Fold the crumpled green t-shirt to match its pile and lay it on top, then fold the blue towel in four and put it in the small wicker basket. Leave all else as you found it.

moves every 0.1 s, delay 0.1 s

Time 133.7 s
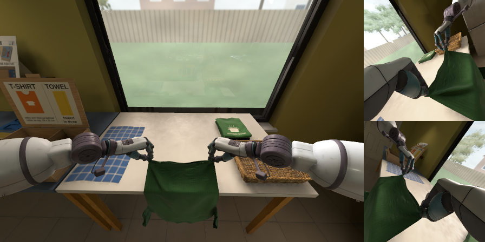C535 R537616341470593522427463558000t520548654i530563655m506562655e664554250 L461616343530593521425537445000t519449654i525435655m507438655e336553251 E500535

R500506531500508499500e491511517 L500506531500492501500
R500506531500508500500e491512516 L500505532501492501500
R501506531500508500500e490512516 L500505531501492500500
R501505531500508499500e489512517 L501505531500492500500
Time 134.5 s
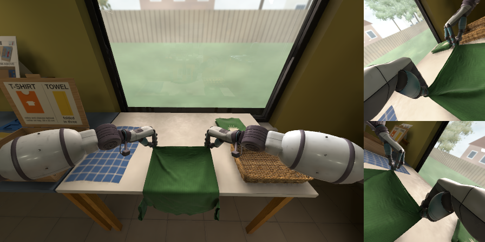C535 R538621369478594527442465574000t520548654i530563655m506562655e655564265 L460621370523594526440535428000t519449654i525435655m507438655e345562266 E500535

R501504530500508499500e487511516 L501504529500492501500
R500504529501508500500e487511515 L501504529501492500500
R500504529501508500500e487510515 L500504529501492500500
R501504528500507499500 L500504528500493501500
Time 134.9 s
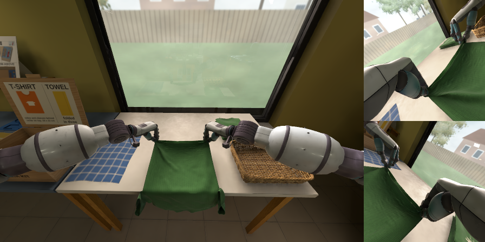C535 R538623383482594529452466581000t520548654i530563655m506562655e648569274 L461623385519594528449534421000t519449654i525435655m507438655e352568275 E500535

R500502527500505499500 L501503527501495501500
R500502526501504500500 L501503526501496500500
R501503526501504500500 L500503526500496500500e513503515
R500503526500504500500 L500502526500495500500e513502515
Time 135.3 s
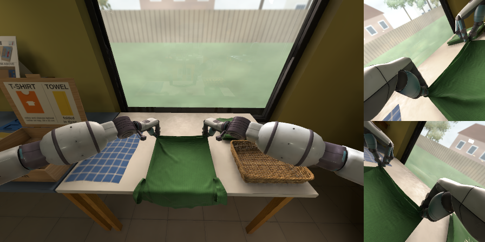C535 R539624394484594530457466584000t520548654i530563655m506562655e644571279 L461625396517594529455534418000t519449654i525435655m507438655e356571280 E500535

R501502526500505500500 L500502525501495500500
R500503525501505500500 L500502525501496501500
R500502523501504500500 L501501524501496501500
R500501519501503500500e490501510 L501501519501496500500
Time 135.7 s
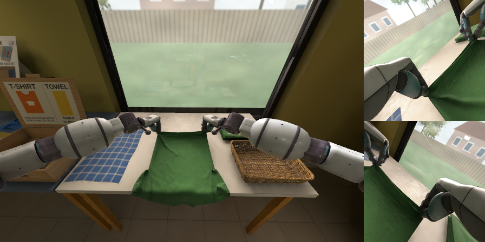C535 R539625405486594531463466587000t520548654i530563655m506562655e638573285 L461626407514594530460534415000t519449654i525435655m507438655e362572286 E500535

R500500513501503499500 L500502513500497500500
R500500507 L499500507
hold
R501500500500500500500
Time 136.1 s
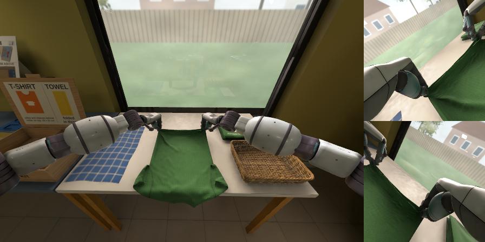C535 R539626411488594532466466588000t520548654i530563655m506562655e635574288 L461626413513594531463533413000t519449654i525435655m507438655e366573290 E500535

hold
R500500500
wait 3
R499499500
hold
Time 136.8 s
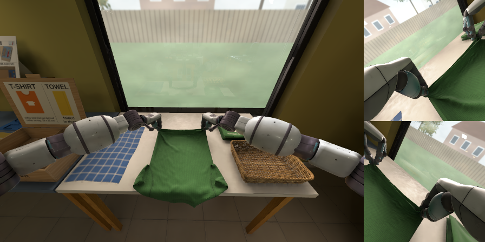C535 R539626411488594532466466588000t520548654i530563655m506562655e635574289 L461626413513594531463534413000t519449654i525435655m507438655e366573290 E500535

hold
hold
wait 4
R500502506498501500500 L500501505498499501500
R500503512495503499500 L501503512495497502500
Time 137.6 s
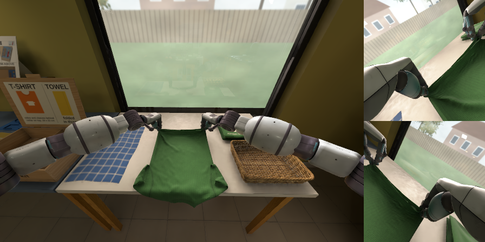C535 R539626412488594531466466588000t520548654i530563655m506562655e635574289 L461626413513594531463533413000t519449654i525435655m507438655e366573290 E500535

R500505520492504498500 L502505519492496502500
R500507524490505496500 L501507524490495503500e523489524
R499507525489505496500 L501506525490495504500e527487527
R499507524489505496500 L501506524490495504500
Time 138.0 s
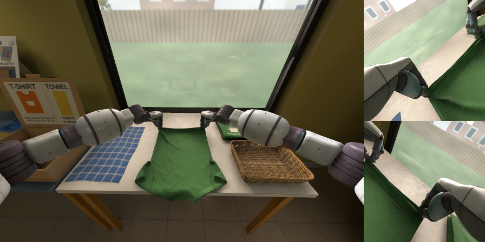C535 R539628420493598520471479593000t520548654i530563655m506562655e628571296 L461628421508598520468521408000t519449654i525435655m507438655e373570297 E500535

R500507524489506496500 L501507522489494504500
R499508523489506497500e467491524 L501508522489494504500
R499510523489506497500 L501509522488494504500
R500510522489506497500 L501509521488494504500
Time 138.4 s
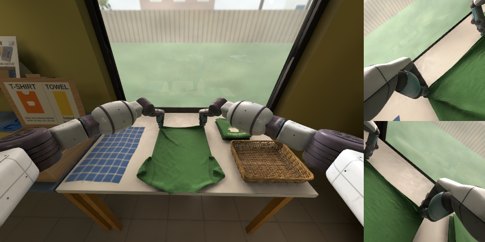C535 R539633430499600501479499598000t520548654i530563655m506562655e610567310 L461633432501600501476501403000t519449654i525435655m507438655e391566311 E500535

R500509516490505497500 L502509516490495503500
R500506511493503498500 L501506512494496502500
R500502506 L500502506497498502500
R500499502500501499500
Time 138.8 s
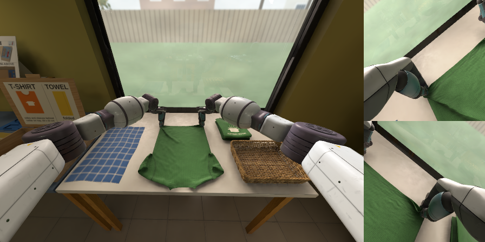C535 R539636435501599489484511598000t520548654i530563655m506562655e600566315 L461636436498599490481489402000t519449654i525435655m507437655e402566316 E500535

hold
hold
L500501500
R500501500
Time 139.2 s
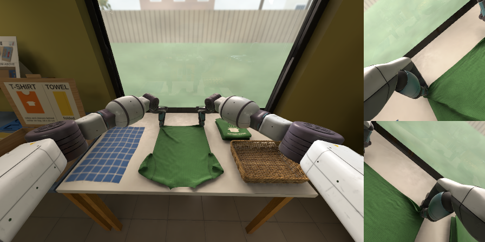C535 R539636435501599490485510598000t520548654i530563655m506562655e599566315 L461636437498599489481489402000t519449654i525435655m507437655e404565317 E500535

R500501500
R500501499 L500501500
hold
hold
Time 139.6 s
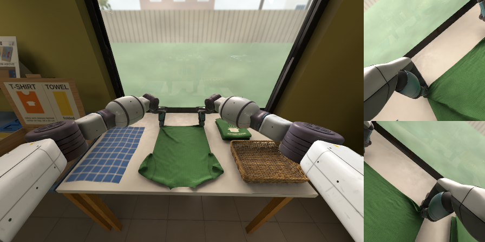C535 R539636435501599490485510598000t520548654i530563655m506562655e599566315 L461636437497599489481489402000t519449654i525435655m507437655e404566317 E500535

hold
Rt504525490i499483493m501494496 Lt505474490i503519493m500506496
Rt502510495i499497497m500504498 Lt503490495i503505497m499496498
Rt501493499i499512501m500516501 Lt502509499i503490500m499486500
Rt501487500i499516501m500513500 Lt501515500i503484500m500484501
Rt502484501i499518501m500515501 Lt501517500i503483500m500485501
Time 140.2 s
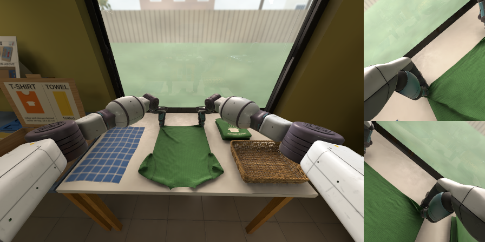C535 R539636435501599490485510598002t520547652i530569655m506571654e599566315 L461636437497599489481489402001t521452653i528431655m506429654e404566317 E500535

Rt500490501i500510499m500507500 Lt501511500i502486499m500493500
Rt500497500i500503499 Lt500503500i502490499
Ri500499499 L500501500
Lt500499500
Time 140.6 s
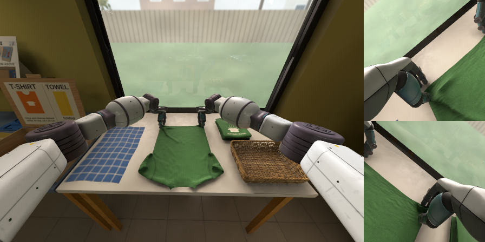C535 R539636435501599490485510598026t521535653i530581655m506581655e599566315 L461636437498599489481489402028t521466653i531415654m506419654e403566317 E500535

Li500499501
Li499501501
Li499502501
Li499502500
Li499503500
Li499503500
Li500503500
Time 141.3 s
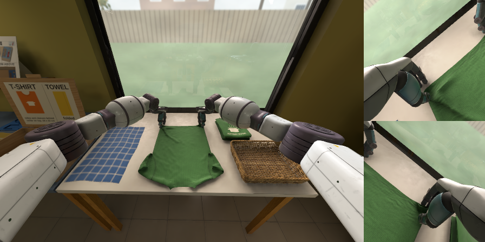C535 R539636435501599490485510598026t522535653i530581655m506581655e599566315 L461636437498599490481489402026t521464653i530417654m506419654e403566317 E500535

hold
Li500502500
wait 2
R500499501
Li500500501
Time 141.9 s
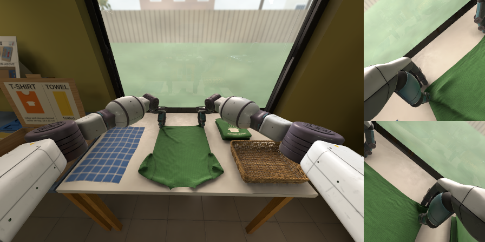C535 R539636435501599490485510598026t522535653i530581655m506581655e599566315 L461636437498599490481489402024t521464653i530420654m506419654e403566317 E500535

R500500500
hold
hold
R500499505501500500500 L500501504501500500500
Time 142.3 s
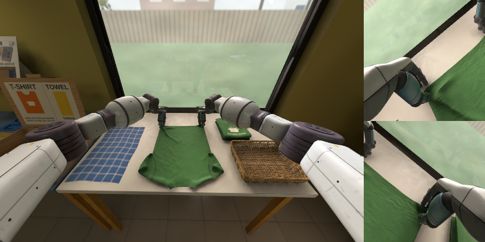C535 R539636435501599490485510598026t522535653i530581655m506581655e599566315 L461636437498599490481489402024t521464653i530420655m506419654e403566317 E500535

R501498509502500500500 L499499509503500499500i500499500
R502495511504500501500 L498496511504500499500
R503492510505499501500 L497492510505501499500
R504487505506497501500 L497486506506503499500
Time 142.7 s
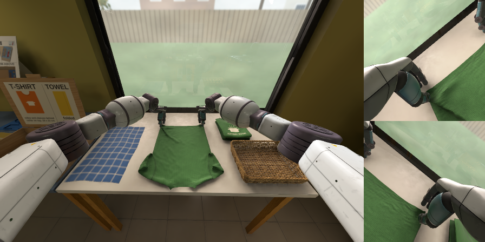C535 R540634439501600495484505599026t522535653i530581655m506581655e599566315 L461634441499600495481495402025t521465653i530419655m506419654e404566316 E500535

R505482501506496501500e516493495 L496482501505504499500e485493496
R506478498505495501500 L495478498505505499500e482491495
R506475496504494501500 L493475497504506499500e481492493
R506474493504493501500 L493474494504508498500e479492492
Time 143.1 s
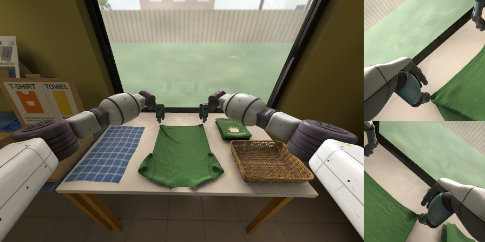C535 R542624439500600503477497597026t522535653i530581655m506581655e606563313 L459624441500600503473502404025t521465653i530419655m506419654e397562314 E500535

R507474490503491501500 L493474491503509498500
R507473485502490501500 L493473485502509499500
R507474480502491502500 L493473480502509499500
R506478481502493501500 L494478481501507499500
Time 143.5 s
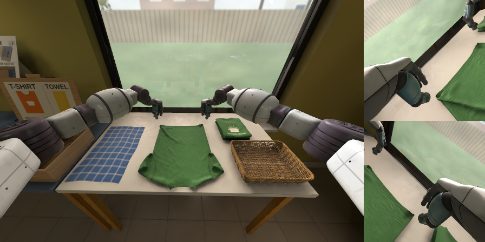C535 R544614434498600507465493594026t522535653i530581655m506581655e613560309 L456614436502600507462507408025t521465653i530419655m506419654e389560311 E500535

R504484484501495501500 L495484485501505499500
R502492492 L498492492500503499500
hold
L500501501
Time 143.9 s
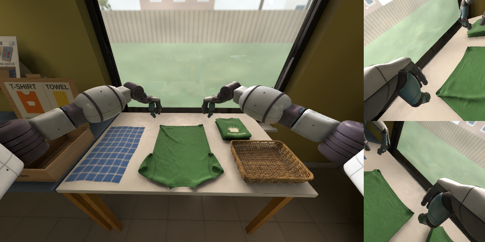C535 R546608429496600508460491591026t522535653i530581655m506581655e621559305 L455608431503600508456509410025t521465653i530419655m506419654e381558307 E500535

hold
hold
hold
R500499499 L500499499
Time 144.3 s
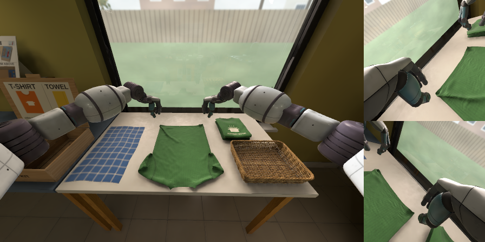C535 R546608429496600508460491591026t522535653i530581655m506581655e621559305 L454608431503600508456508410025t521465653i530419655m506419654e381558307 E500535

hold
hold
hold
R494500494500497500500t500497500i500503500m500503500 L500501500500501500500t500503500i500497499m500497500
R487501487500495499500t500493500i500507500m500507500 L501502500500503501500t500507500i500494499m500494500
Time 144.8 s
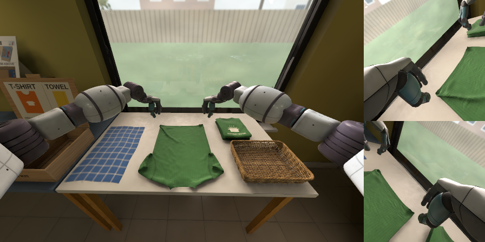C535 R545608428496600508458491590026t522535653i530581655m506582655e621559305 L454608431503600508456508411026t521465653i530419655m506419654e381558306 E500535

R478502479499493499500t500490500i500510500m500510500e504498497 L501504499500505501500t500510500i500490500m500491500
R472502474499492500500t500490500i500510500m500509500 L501505499501506501500t500510500i500490500m500490500
R470501471499491500500i500506500m500506500 L500505499501506501500
R470502471499491499500 L500505499500506502500
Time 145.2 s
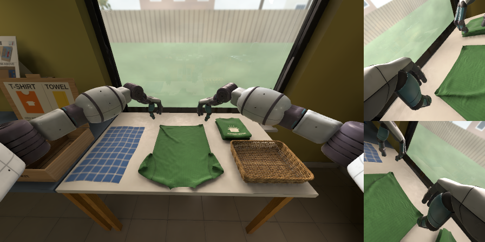C535 R534609418496600507448492585048t521524653i530592655m506592655e623559304 L455610430502600508449508415047t521476653i530408654m506408654e382559307 E500535

R470501472499490499500t500499500 L501505499500507502500
R469502471499490500500e499500501 L502506500500507502500
R469502471499491500500 L502506500500506501500
R470501472499491499500 L501505499501506501500e501499501
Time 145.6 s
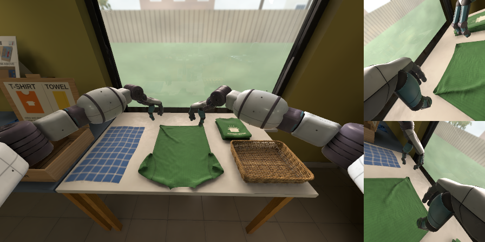C535 R522610407497600506438493578050t521523653i530593655m506593655e623560303 L455613430500600508441507420050t521477653i530407654m505407654e383560307 E500535

R470501472499490499500 L501504499501506502500
R470501471499490500500 L501504499500507502500
R470502471498490500500 L502506499500507501500
R470502472498491500500 L501506500500506501500
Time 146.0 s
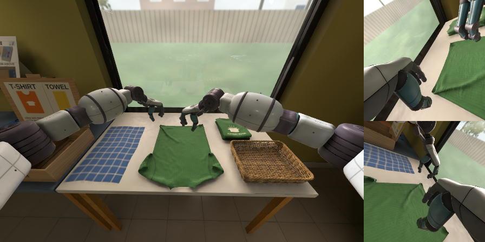C535 R508610393497600504426495567050t521523653i530593655m506593655e620561305 L456615430499600509432506427050t521477653i530407654m505407654e384561308 E500535

R470502472499491499500e491501506 L501505499500506502500
R470502471499490499500e491499506 L501505499500507502500
R470501472499490500500e491500506 L501505499501507502500
R470501472499491500500 L501506499501506501500
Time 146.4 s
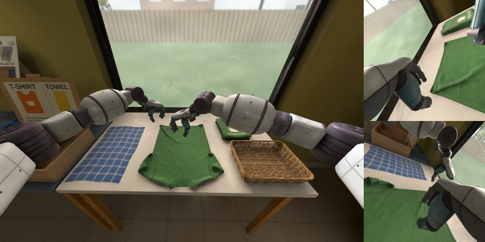C535 R495611380498600503417497556050t521523653i530593655m506593655e616561307 L456617430497599510425504434050t521477653i530407654m505407654e386562309 E500535

R469502471499491500500 L501507499500506501500
R469501472499491499500 L501505499500506502500
R470502472499491499500 L502505499500506502500
R470502471499490500500e485501508 L501505499500506502500
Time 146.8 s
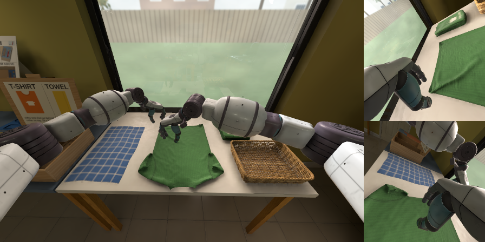C535 R481612368499600502410498544050t521523653i530593655m506593655e610563311 L457620429495599511419503441050t521477653i530407654m505407654e388564309 E500535

R471502471499490500500 L501505499500507501500
R470501472499491499500 L501505499500507501500
R470502472499491499500 L500506499500506502500
R470502472499491500500 L501505499501506502500
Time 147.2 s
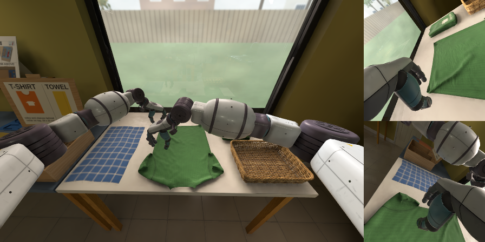C535 R469613355500600501405500531050t521523653i530593655m506593655e602564314 L457622429494599511414501449050t521477653i530407654m505407654e390565310 E500535

R476501477499492500500 L502504500501505501500
R484501484499495500500 L501503500500504501500
R492500492500497500500e494497503
R498501498500499500500
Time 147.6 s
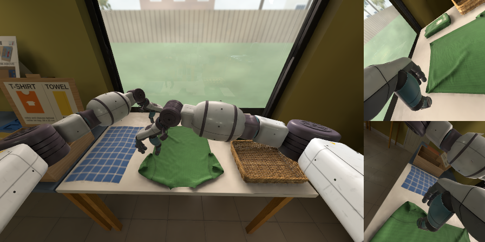C535 R461613348500600500403500522050t521523653i530593655m506593655e597564317 L457623429493599512411500455050t521477653i530407654m505407654e391566311 E500535

hold
hold
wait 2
L500501500
hold
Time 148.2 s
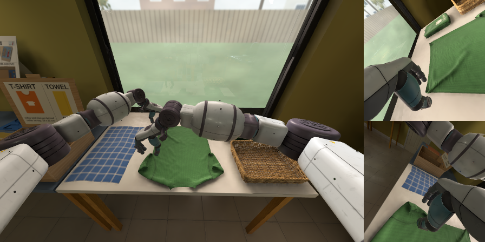C535 R461613348500600500403500522050t521523653i530593655m506593655e597564317 L457623429493599512411500454050t521477653i530407654m505407654e391566311 E500535

hold
hold
R495506499t500497500i500503500m500503500 L501503502499501500500t500499500
R489512498500501500500 L502507503499502499500t500495500i500502500m500501500
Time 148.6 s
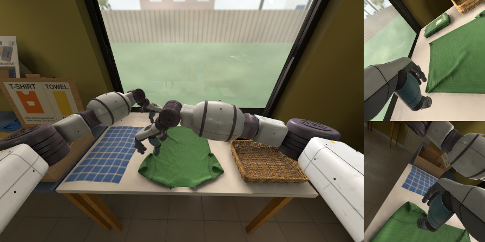C535 R461613348500600500403500523050t521523653i530593655m506593655e597564317 L457624429493599512411500455050t521477653i530407654m505407654e391566311 E500535

R484519497500502500500t500498500m500502500 L503511504498503499500t500498500i500501500
R481522496500502500500 L503513505498504499500t500498500
R482523496500502500500 L503513505497504499500t500501500i500501500m500502500
R485521497500502500500 L503513504497504499500
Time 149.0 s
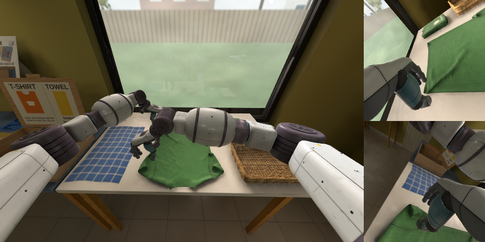C535 R453623346500600499403500525055t521520653i530596655m506596655e590570318 L459629431496600509408500460045t521474653i530408654m506408654e399568314 E500535

R491520498500502500500 L502511502498504499500
R496518498e497508499 L501511501499503499500
R499516499501501501500e500506498 L499510501e505501502
R499514500 L500510500
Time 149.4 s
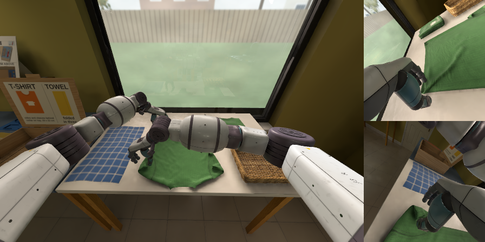C535 R450631346500600500404500527055t521520653i530596655m506596655e587574317 L459634431498600507407500464045t521475653i530409654m506409654e404570315 E500535

R500513500 L500509500
R500513500 L501511499
R500509500 L500509500
R500506501 L499510500499500501500
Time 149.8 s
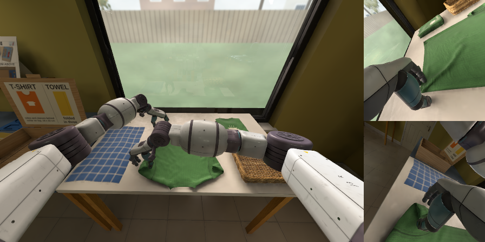C535 R450636346500600500404500528055t521520653i530596655m506596655e587577317 L459636432498600507407501464045t521475653i529410654m506409654e404571316 E500535

R500504502 L499511499
Li501498501
hold
hold
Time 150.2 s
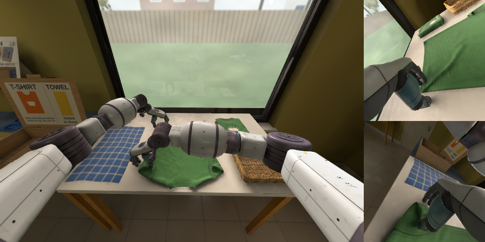C535 R450637346500600500404500528055t521520653i530596655m506596655e587578317 L459636432498600507407501464045t521475653i529410654m506409654e405571316 E500535

hold
Li501497501
R500501502 Lt501500500
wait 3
L500507500i502497501
L500504500i502496502
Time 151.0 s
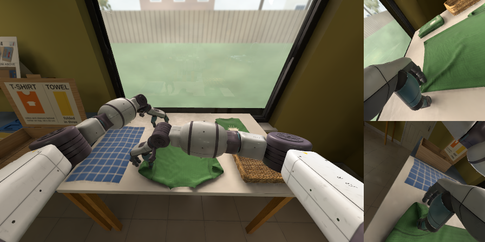C535 R450637346500600500404500528055t521520653i530596655m506596655e587578317 L459636432498600507407501464045t521475653i529410654m506409654e404571316 E500535

hold
hold
L500505499
Li500497500
hold
